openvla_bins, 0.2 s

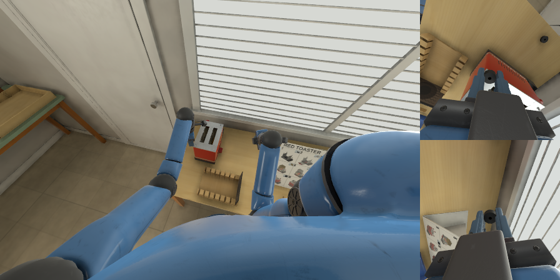R 265 0 776, 10 1 100, -15 -99 2, 24. L -112 13 828, 0 56 83, -18 -81 55, 24. Base. Camera 914, 0 -56 -83

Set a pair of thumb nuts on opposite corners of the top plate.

128 128 128 128 128 128 3 128 128 128 128 128 128 0 128 127 128
